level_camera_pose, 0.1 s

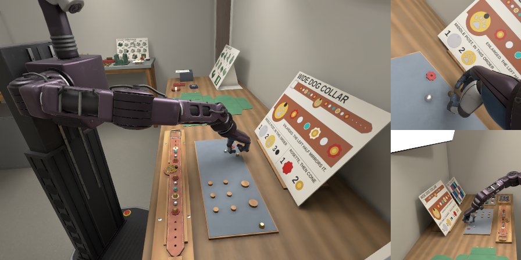R 141 437 619, 0 100 0, 97 0 26, 7, tips 14 25 91, 15 53 92, 6 37 63, -8 34 55, -18 33 50. Camera 1339, -2 48 88, 100 4 0
R535609405500600500597500526007t500500500i500500500m500500500r500500500l500500500

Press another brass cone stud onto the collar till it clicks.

Rl500499501
